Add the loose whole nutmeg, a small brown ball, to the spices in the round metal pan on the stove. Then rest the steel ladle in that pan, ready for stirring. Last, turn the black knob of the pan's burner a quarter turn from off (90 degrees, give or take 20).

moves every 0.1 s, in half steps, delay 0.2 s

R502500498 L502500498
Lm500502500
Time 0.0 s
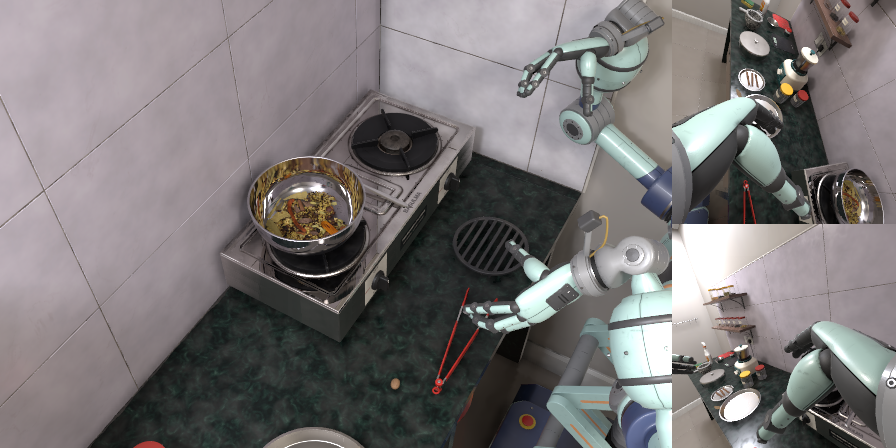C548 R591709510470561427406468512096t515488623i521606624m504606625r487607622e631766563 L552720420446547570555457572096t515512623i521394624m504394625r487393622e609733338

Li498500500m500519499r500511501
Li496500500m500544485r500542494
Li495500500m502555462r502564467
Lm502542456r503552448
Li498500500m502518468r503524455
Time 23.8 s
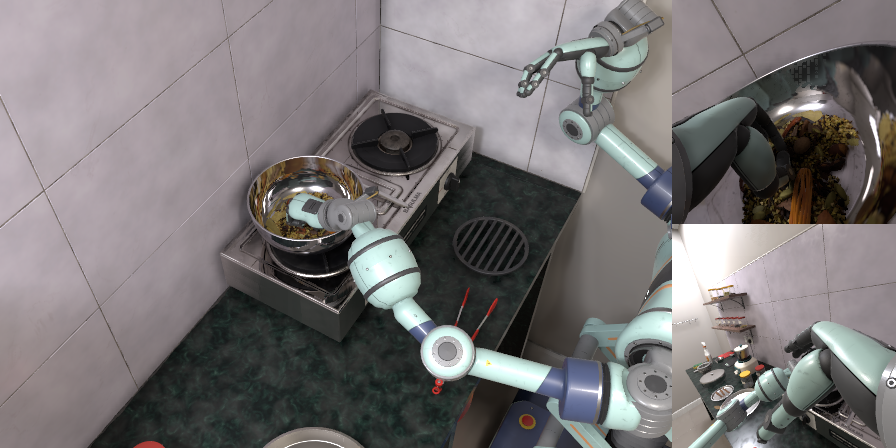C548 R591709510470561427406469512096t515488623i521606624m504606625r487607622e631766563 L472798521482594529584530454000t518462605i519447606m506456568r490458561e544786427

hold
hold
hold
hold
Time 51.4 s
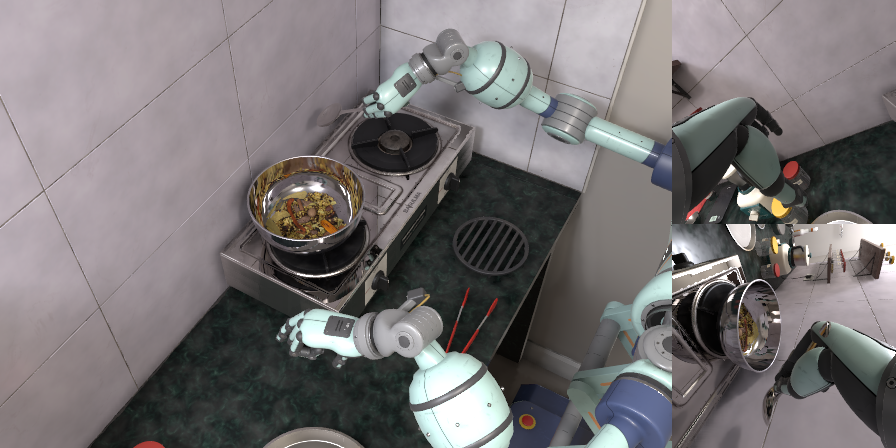C548 R507750552437568538449500414000t514540625i518550625m506545564r490543557e618757553 L482745407464593511589537474057t515503624i515404626m506456574r490460566e568755340

hold
hold
Rt502510497i501491497
hold
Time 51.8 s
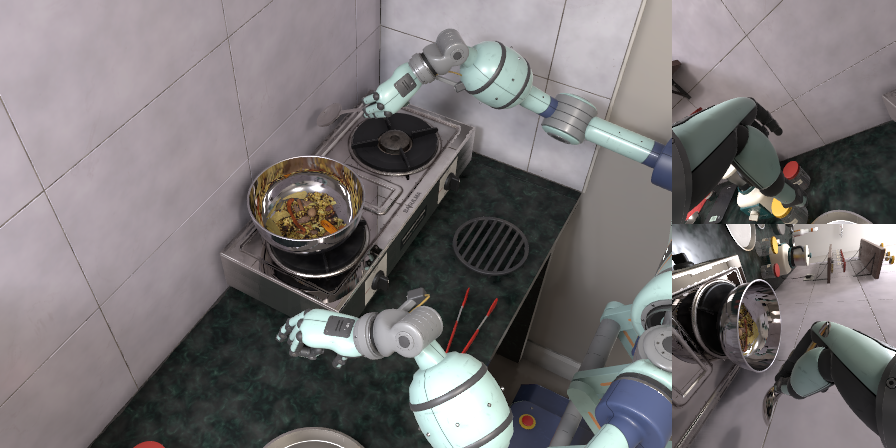C548 R507750552437568538449500414000t514540625i518550625m506545564r490542557e618757553 L482745407464593511589537473057t515503624i515404626m506456574r490460566e568755340

Ri501490496
Rm500500499r500501499
Rt502511496
Ri501489496
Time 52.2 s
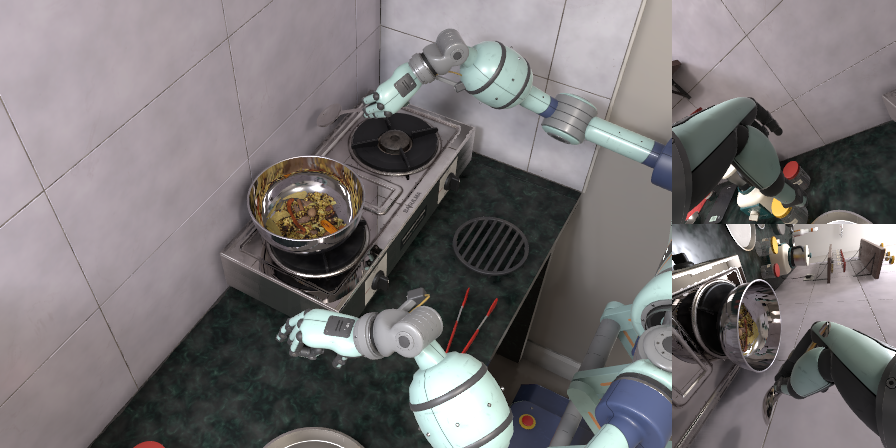C548 R507750552437568538449500414000t514541625i518550625m506545564r490542557e618757553 L482745407464593511589537474057t515503624i515404626m506456574r490460566e568755340

Rt501508498i500493498
Rt501508498i500491497m500500501r500499501
Ri501491497
hold
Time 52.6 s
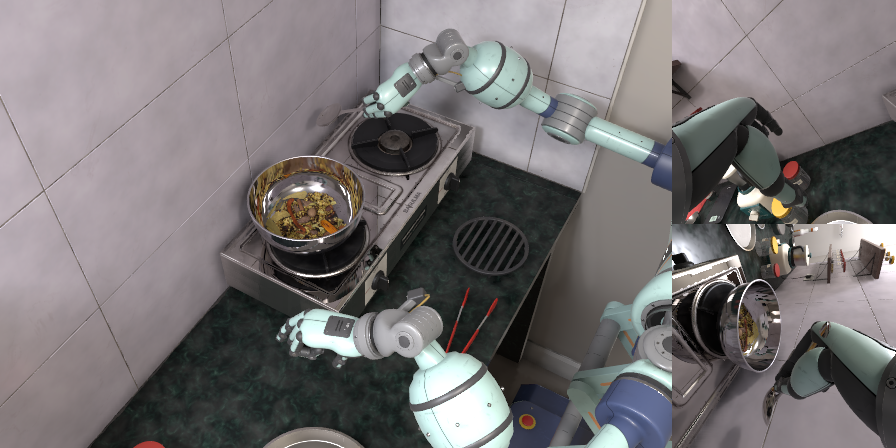C548 R507750552437568538449500414000t514540625i517550625m506545563r490543556e618757553 L482745407464593511589537474057t515503624i515404626m506456574r490460566e568755340

Rt502510497
hold
Ri502491497
hold
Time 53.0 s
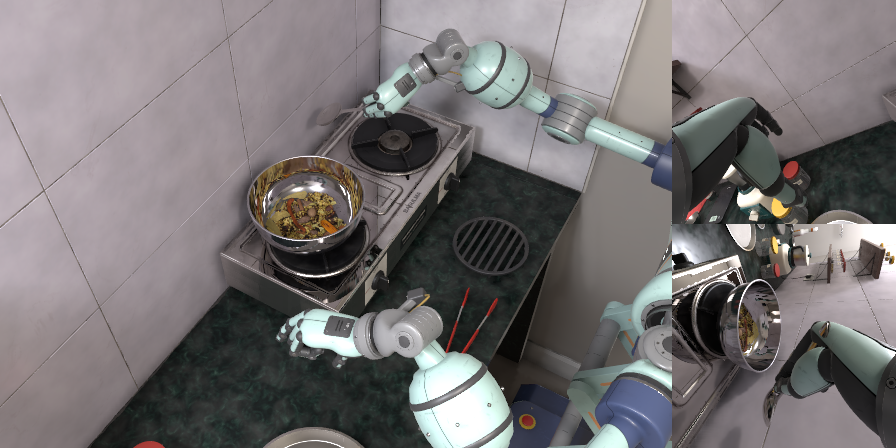C548 R507750552437568538449500414000t514540625i517550625m506545564r490542557e618757553 L482745407464593511589537474057t515503624i515404626m506456574r490460566e568755340

Rt502511496
Ri501490496m500500499r500501499
hold
Rt502511496
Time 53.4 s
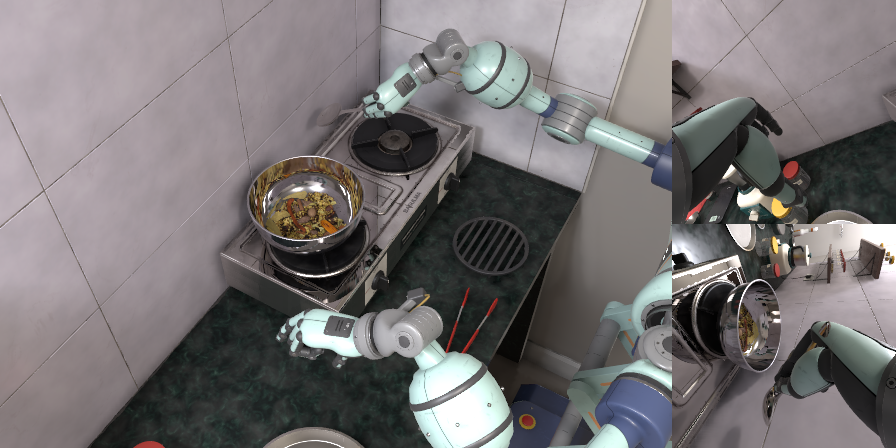C548 R507750552437568538449500414000t514540625i518550625m506545564r490542557e618757553 L482745407464593511589537474057t515503624i515404626m506456574r490460566e568755340

Ri501491497m500500499
Rt501508498i500494498m501500500
Rm500500501r500500501
Ri501491497r500499501
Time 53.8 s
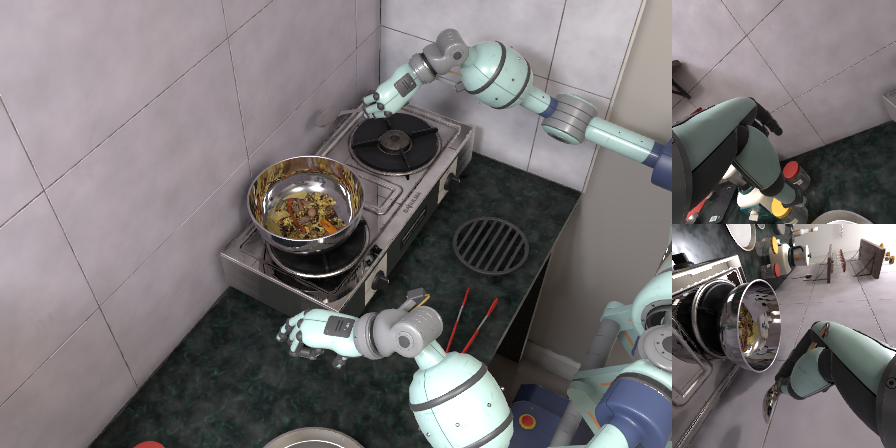C548 R507750552437568538449500414000t514541624i518551626m506545563r490543556e618757553 L482745407464593511589537474057t515503624i515404626m506456574r490460566e568755340

Ri501491497
Rm500500501
Rt502509497i501491497
hold
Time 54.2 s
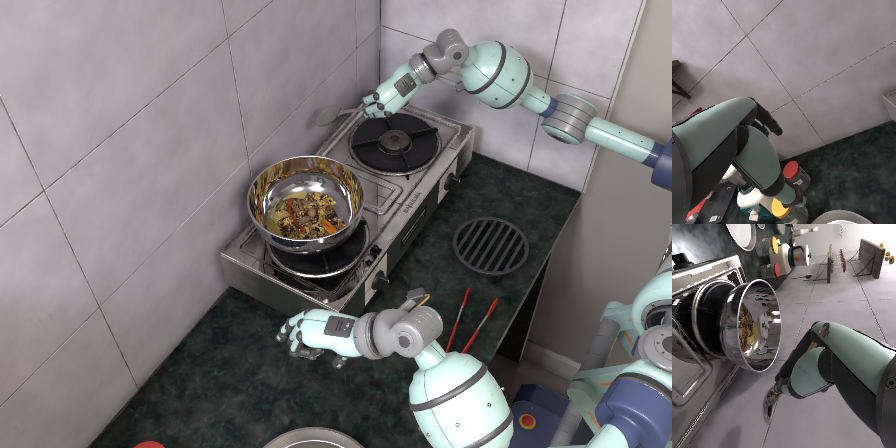C548 R507750552437568538449500414000t514540625i517550625m506545564r490542557e618757553 L482745407464593511589537474057t515503624i515404626m506456574r490460566e568755340

Rt502510497
R504498488i501490497
R494498467m500500499
R488498444t502511496r500501499
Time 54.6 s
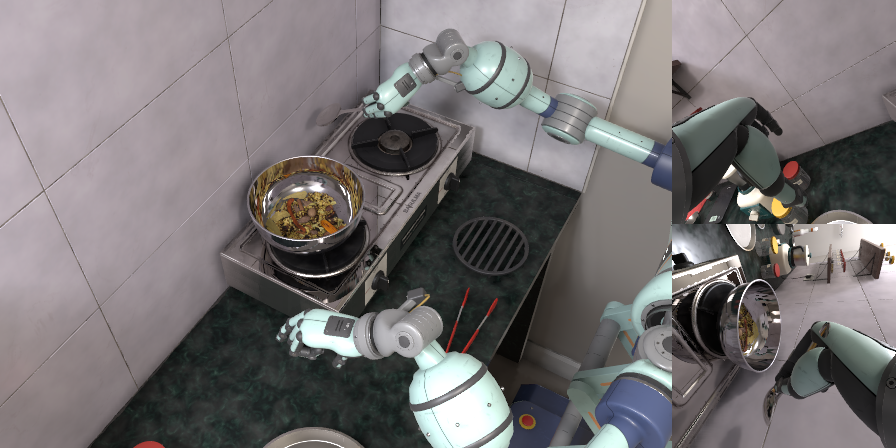C548 R507750552437568538449500414000t514540625i517550625m506545565r490542557e618757553 L482745407464593511589537473057t515503624i515404626m506456574r490460566e568755340

R482498429500500498500i502490496
R479498418498502498500t503513496m500500499
R480498414i502490496
R480496412m500500499e471470448
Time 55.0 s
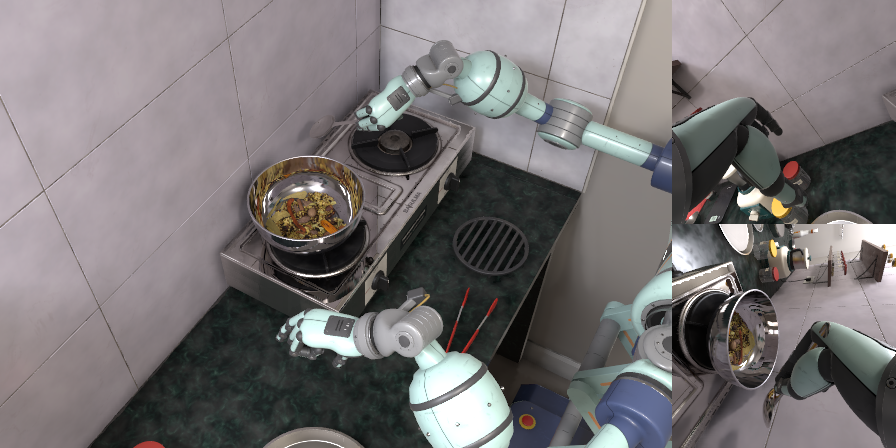C548 R503750540438569538448501414000t513539625i517548625m506545564r490543557e615756548 L482745407464593511589537474057t515503624i515404626m506456574r490460566e568755340

R478498412498500500500i501491496e477456450
R479502418t502515495i501490496e479456451
R483516421500500500500t503517494i502489495e481470451
R485536433t503519494i502487495e482486455
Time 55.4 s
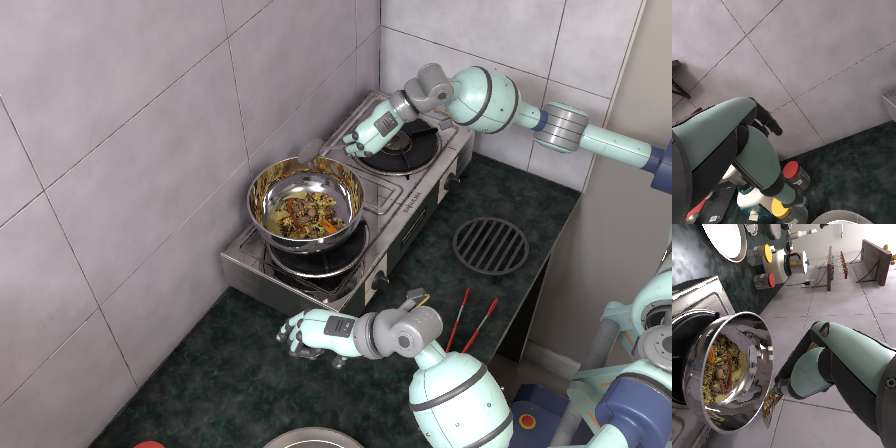C548 R497750521439570537448500415000t513539625i518547624m506545563r490543556e610751540 L482745407464593511589537474057t515503624i515404626m506456574r490460566e568755340

R490548454498500500500i501487494e484502468
R495560475t503518494i498487494r500500499e492512485
R502568488i499486493e496516497
R504568499e496520499
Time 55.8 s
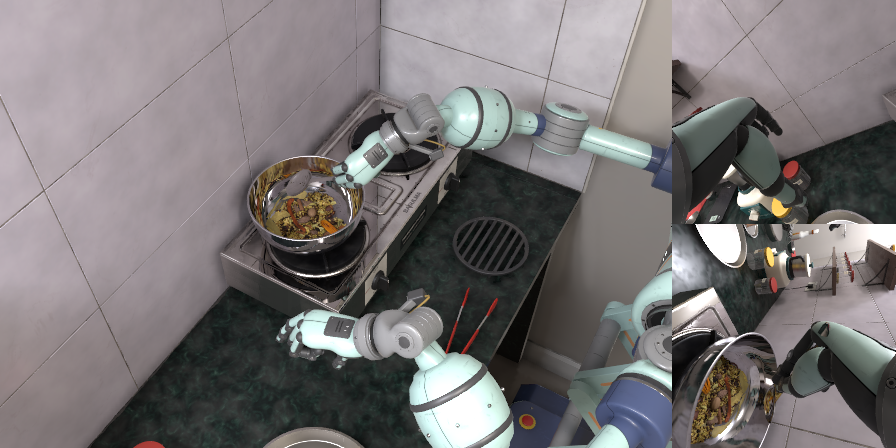C548 R492760508440571537447500415000t512542624i520548625m506545563r490543556e608748534 L482745406464593511589537474057t515503624i515404626m506456574r490460566e568754340

R504570499e498522498
R504564499498500498500t506512496i502489495e493514489
R506542501493500489500i502489496e484510470
R506522501489500480500t506513496i502488495
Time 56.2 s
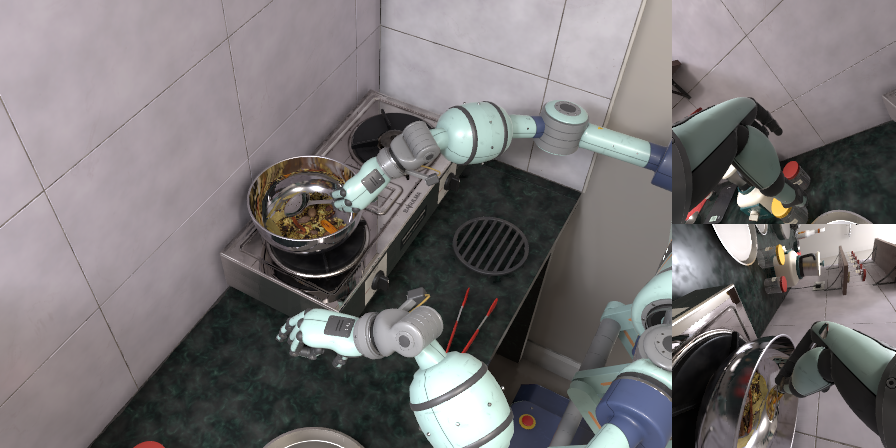C548 R492776508440571537448500415000t510542624i517548625m506545563r490543556e609750538 L482745407464593511589537473057t515503624i515404626m506456574r490460566e568754340

R508516497487500478500t506514495i502487494
R508510497487500480500t506515495i502486494
R508506499490500483500t505508497i499495498m500500501r500500501
R517508496492498485500t504503499i496498499r500499502
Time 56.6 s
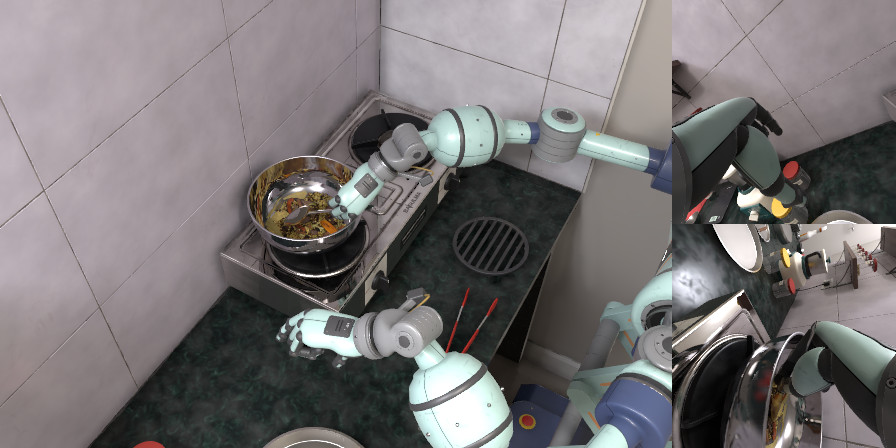C548 R491782508451582531447500415000t511544624i521546624m506545563r490543556e607750533 L482745407464593511589537474057t515503624i515404626m506456574r490460566e568755340

R521508493495498489500t504502500m500500502
R521504495
hold
Rt507504499i500496498
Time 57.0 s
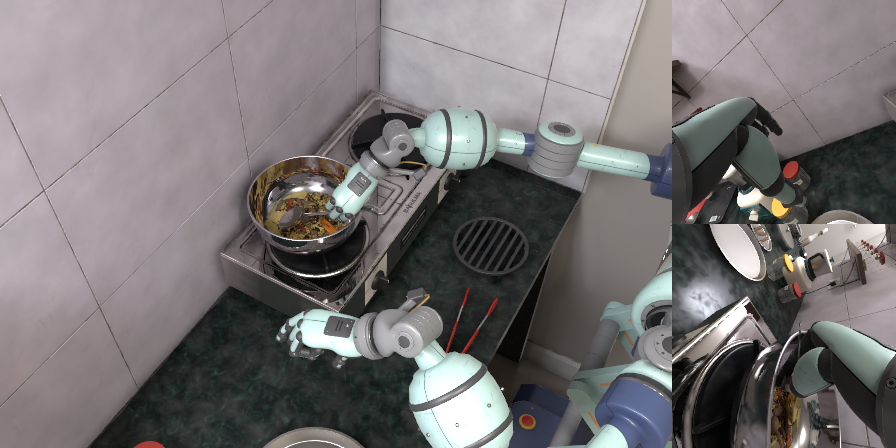C548 R491784508459588525448501414000t508547623i518545623m506545564r490542557e604750521 L482745407464593511589537474057t515503624i515404626m506456574r490460566e568755340

Rt507506499i500494498
Rt508507498i501493497m500500499r500501499
Rt508506499i501495498
Rt508507498i501493497
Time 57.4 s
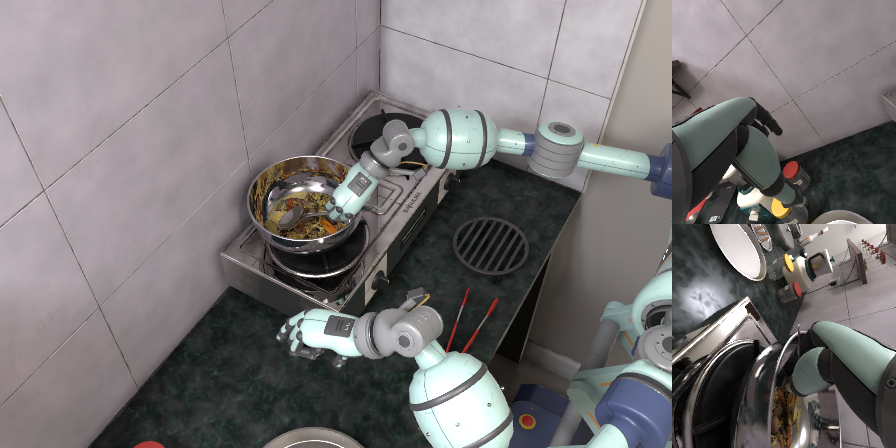C548 R491784508459588526448501414000t507547623i518544623m506545565r490542557e604750521 L482745407464593511589537473057t515503624i515404626m506456574r490460566e568755340

Rm500500499
hold
Rr499500499
hold
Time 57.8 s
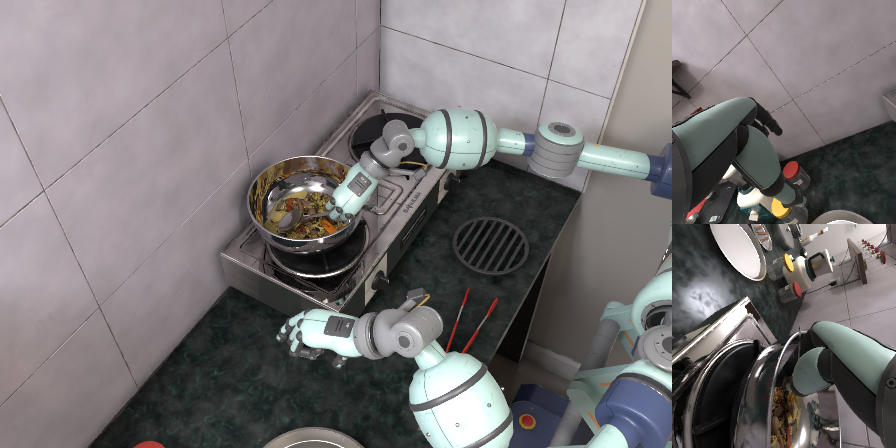C548 R491784508459588526448501414000t507547623i518544623m506545564r490543557e604750521 L482745407464593511589537474057t515503624i515404626m506456574r490460566e568755340

Rt508503500i501497499
Rm500499501r500500501
hold
Rr501499502
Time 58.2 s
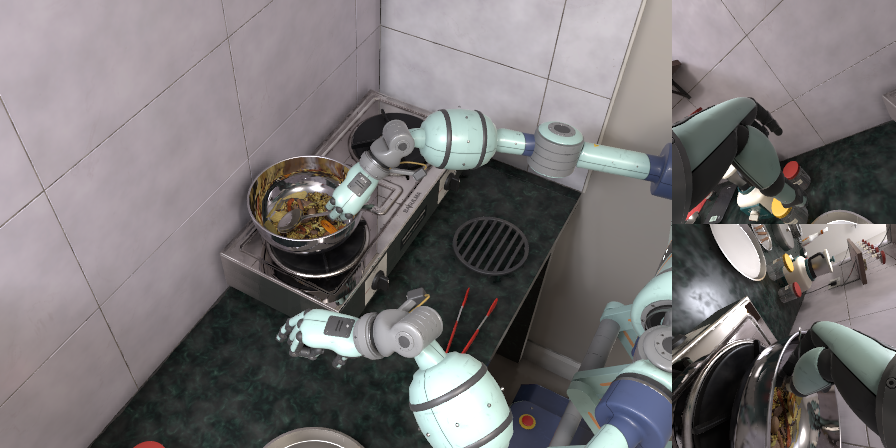C548 R491784508459588526448501414000t508546623i518545623m506545563r489543556e604750521 L482745407464593511589537474057t515503624i515404626m506456574r490460566e568755340

Rt507505499i500496498m500500501
Rt507506498i500495497
Rt507508498i501494497m500500499r500501499
hold
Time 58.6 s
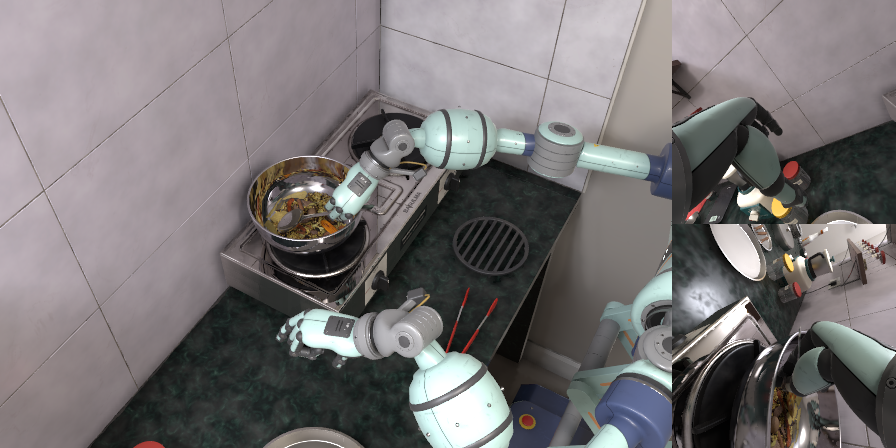C548 R491784508459588526448501414000t508546623i518544623m506545564r490542558e604750521 L482745407464593511589537474057t515503624i515404626m506456574r490460566e568755340

Rt508504499i500499500
Ri499497499
Rt507502500m500500501r500499501
hold
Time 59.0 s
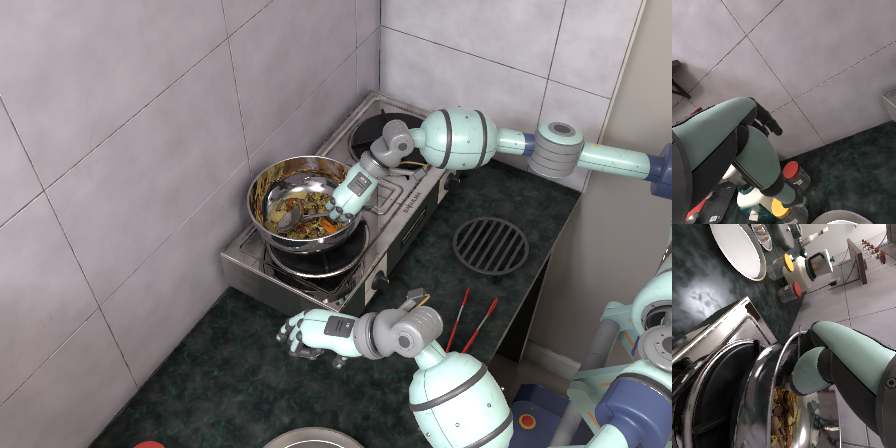C548 R491784508459588526448501414000t509547622i519545623m506545564r490543557e604750521 L482745407464593511589537474057t515503624i515404626m506456574r490460566e568755340

Rt508504500
Rt508507498i501496498
Rt508508498i501494498r500501499
Rm500500499
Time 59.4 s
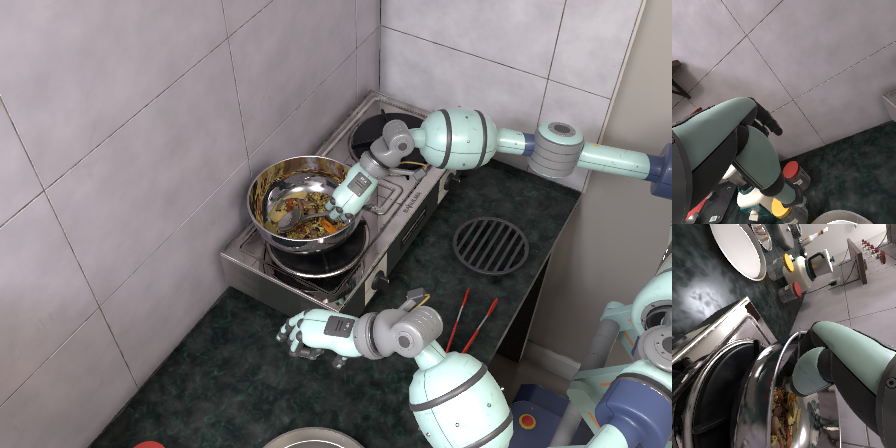C548 R491784508459588526448501414000t507546623i518544623m506545564r490542558e604750521 L482745407464593511589537474057t515503624i515404626m506456574r490460566e568755340

Ri501494497
Rr500500499
Rm500500499
hold
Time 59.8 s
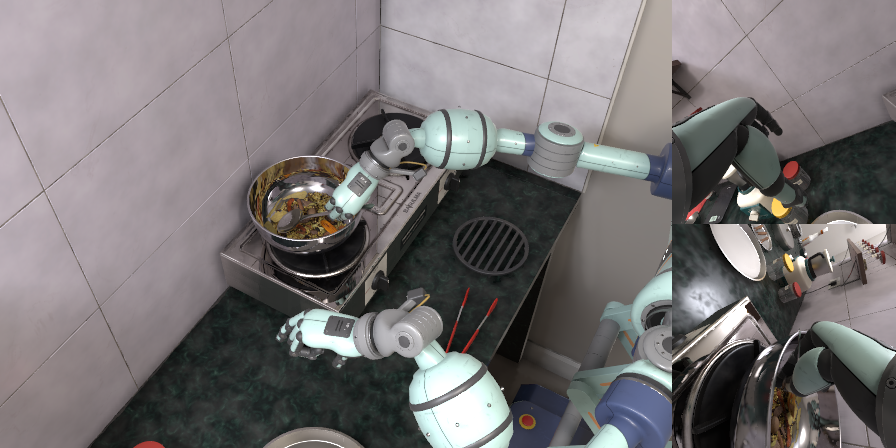C548 R491784508459588526448501414000t508546623i518543623m506545564r490543557e604750521 L482745407464593511589537474057t515503624i515404626m506456574r490460566e568755340

Rt507504499i500498499
Rm500500501r500500501
hold
Rt508503500m500499502
